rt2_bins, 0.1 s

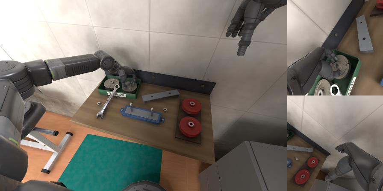R 473 -160 1264, 0 0 -100, 100 0 0, 96, tips 15 -12 123, 21 106 124, 4 106 125, -13 107 122, -28 104 102. L 586 221 931, 0 0 -100, -84 54 0, 36, tips 15 -21 124, 23 -72 125, 6 -72 125, -10 -41 65, -22 -40 59. Base. Head 14 46. Camera 81 -1 1416, 66 18 -73, 24 -97 -2

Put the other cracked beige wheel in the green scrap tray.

0 128 128 128 128 128 128 0 128 128 128 128 128 128 128 128 128 128 128 128 128 128 128 128 128 135 128 128 128 163 128 128 128 128 128 128 128 128 128 128 129 129 128 128 128 128 128 128 128 128
